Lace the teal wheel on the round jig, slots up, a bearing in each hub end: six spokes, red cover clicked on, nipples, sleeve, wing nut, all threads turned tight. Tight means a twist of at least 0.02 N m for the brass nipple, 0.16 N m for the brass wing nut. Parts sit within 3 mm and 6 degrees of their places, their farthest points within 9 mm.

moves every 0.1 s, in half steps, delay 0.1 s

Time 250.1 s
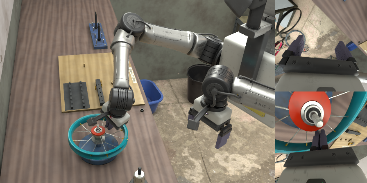C537 R485728498495598518424484563002e497662568 L557677436500600500436500577094e635645412

R509500494426472404500
R507498495429474408510
R504498497449482437507
R502498500474492468500
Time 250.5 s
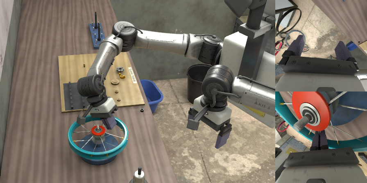C537 R486728497551583479427555540002e493680582 L557677436500600500436500577094e635645412

R500500500503502504500e502486502
R498502502525510532500e504456489
R496502503547518562500
R494502503563524582500
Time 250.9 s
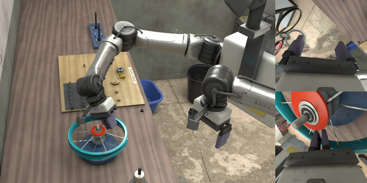C537 R486728498533594489421534551008e493673580 L557677436500600500436500577094e635644412

R493500503571526592500
R493496503571526594500e539414378
R493496503563524583500
R494494503550520568492
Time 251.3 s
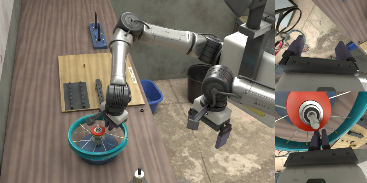C537 R485728499470587539438451562008e500657559 L558677435500600500436500577094e635645412

R498496502530512541500
hold
hold
hold
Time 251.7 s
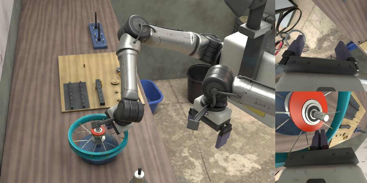C537 R484727499461579548447438559003e504655550 L557677436500600500436500577094e635645412

hold
R500502500497498493500
R502504500472488463500
R506506497447480429500
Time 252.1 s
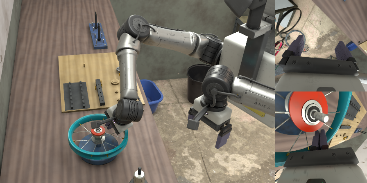C537 R485728498473589536435456562002e502656555 L558677435500600500436500577094e635645412

R506506497432474411500
R507504495429472406500
R509500494426472404500e474590595
R509498494429474408510
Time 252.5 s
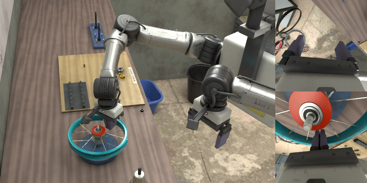C537 R486728497535593489421536550002e494671578 L557677435500600500436500577094e635645412

R504498497449484437507
R502500500474492468500
R500500500503502504500
R498502500525510532500
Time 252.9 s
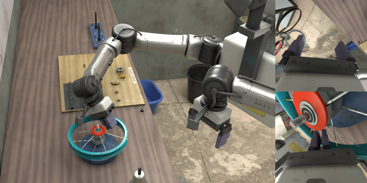C537 R486728497549585479426553541008e493680583 L558677436500600500436500577094e635645412

R496502501547518562500
R494502503563522583500
R493498503571526592500e530398402
R493498503571528592500
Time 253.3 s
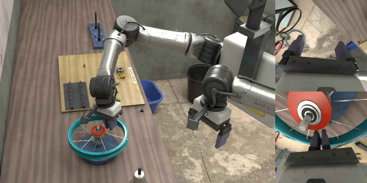C537 R486728498502599512421494561008e496664571 L557677436500600500436500577094e635645412

R493496505563524583500
R497494505552518567492
R498496502530510541500
hold
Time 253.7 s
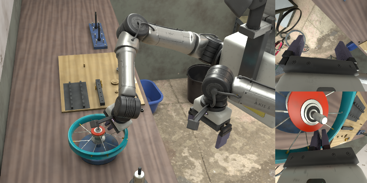C537 R485728499462580547446440559008e504655551 L558677435500600500436500577094e635645412

R498500502
hold
hold
R502502500495500493500
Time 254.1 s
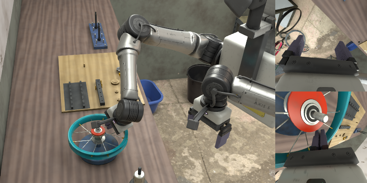C537 R484727499461579548447439558002e504655550 L557677436500600500436500577094e635645412

R502504498472490463500
R504506497448480431500
R506504497434474411500
R507502497429472406500
